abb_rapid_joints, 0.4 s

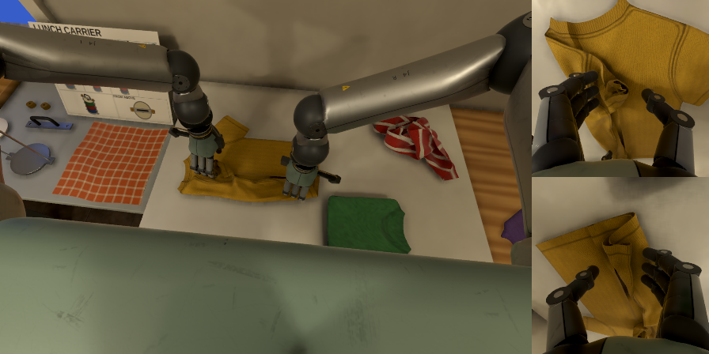R joints 91 16 -118 115 -66 -19 21, 418 -62 863, 15 -2 -99, -96 24 -15, 63, tips 0 -41 145, 23 39 147, 0 39 147, -23 39 147. L joints 91 41 -114 111 -68 -7 -33, 451 201 875, -1 0 -100, 98 -21 -1, 63, tips 0 41 145, 23 -39 146, 0 -39 147, -23 -39 146. Torso joints 791. Base. Head 6 64. Camera 117 7 1496, 43 4 -90, 10 -100 0
T_ROB_R: MoveAbsJ [91.0,16.0,-118.0,115.0,-66.4,-19.2,20.9], vmax, fine, tool0;
T_ROB_R: g_MoveTo 62.7;
T_ROB_R: Set_thumb [0.0,-41.2,145.0];
T_ROB_R: Set_index [23.0,39.3,146.6];
T_ROB_R: Set_middle [0.0,39.2,146.8];
T_ROB_R: Set_ring [-23.0,39.1,146.9];
T_ROB_L: MoveAbsJ [90.7,40.5,-114.0,111.3,-68.1,-7.4,-33.1], vmax, fine, tool0;
T_ROB_L: g_MoveTo 62.7;
T_ROB_L: Set_thumb [0.0,41.0,144.8];
T_ROB_L: Set_index [23.0,-39.2,146.3];
T_ROB_L: Set_middle [0.0,-39.4,146.8];
T_ROB_L: Set_ring [-23.0,-39.5,146.3];
Set_torso [790.9];
Set_base [0.0,0.0,0.0];
Set_head [5.6,64.3];

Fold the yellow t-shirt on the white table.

T_ROB_R: MoveAbsJ [89.5,17.4,-118.6,112.7,-64.2,-18.4,16.5], vmax, fine, tool0;
T_ROB_R: g_MoveTo 62.6;
T_ROB_R: Set_thumb [0.0,-41.1,145.0];
T_ROB_R: Set_index [23.0,39.7,146.7];
T_ROB_R: Set_middle [0.0,38.6,146.7];
T_ROB_R: Set_ring [-23.0,39.4,146.9];
T_ROB_L: MoveAbsJ [89.1,40.2,-114.6,109.9,-66.7,-8.7,-34.2], vmax, fine, tool0;
T_ROB_L: g_MoveTo 63.4;
T_ROB_L: Set_thumb [0.0,41.4,144.8];
T_ROB_L: Set_index [23.0,-39.5,146.3];
T_ROB_L: Set_middle [0.0,-39.7,146.8];
T_ROB_L: Set_ring [-23.0,-39.9,146.3];
Set_base [0.1,-0.2,0.0];
